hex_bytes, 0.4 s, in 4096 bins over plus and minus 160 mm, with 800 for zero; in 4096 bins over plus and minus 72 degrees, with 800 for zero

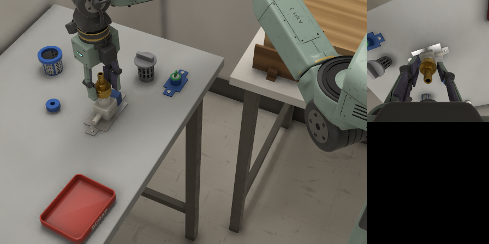R -178 880 891, 0 100 0, -69 0 -72, 44. Camera 1820, 0 75 67, 100 0 0

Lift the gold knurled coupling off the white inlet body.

8018077F77FD800C81F74
